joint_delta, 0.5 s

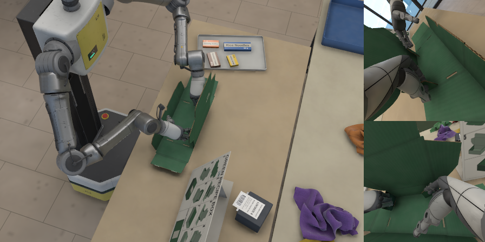R joints 23 46 -53 121 27 -51 105, 540 -79 99, -7 75 -65, 93 -18 -31, 104, tips 9 -10 133, 24 113 135, 6 112 135, -11 113 131. L joints 40 49 -70 111 46 -40 -13, 574 112 36, 29 4 -96, -15 99 0, 0, tips 17 -35 120, 21 -50 119, 7 -49 66, -11 -47 60. Torso joints 802. Base. Camera 906 -1062 1713, -19 52 -83, 94 35 1

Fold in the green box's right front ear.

R306527593605230557526499t500500500i500500500m500500500r501501500 L495494495483505512491500t502475491i504518487m500501502r500501500 T498 B500500500
